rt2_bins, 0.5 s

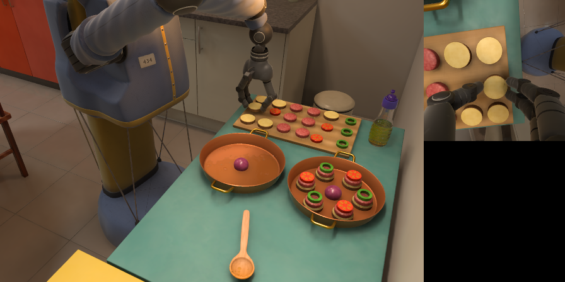R 524 125 43, 0 0 -100, -100 -1 0, 45, tips 0 -33 176, 15 33 178, -15 34 178. Base. Camera 1136 -894 729, -51 63 -59, 78 62 0

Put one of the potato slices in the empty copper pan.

0 157 89 173 127 128 122 205 128 128 128 128 128 128 128 128 128 128 128 128
